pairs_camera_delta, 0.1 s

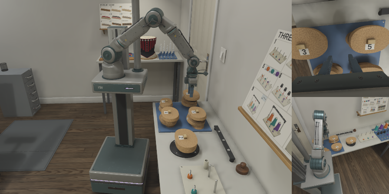R 297 -22 1430, 1 91 42, 1 42 -91, 44. Base. Camera 740, -2 -91 -42

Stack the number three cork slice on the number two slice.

position x=+13 y=-20 z=+48 rotation rx=+0.1 ry=+0.0 rz=+0.0 | base forward=+0 left=+0 turn_left=+0.0
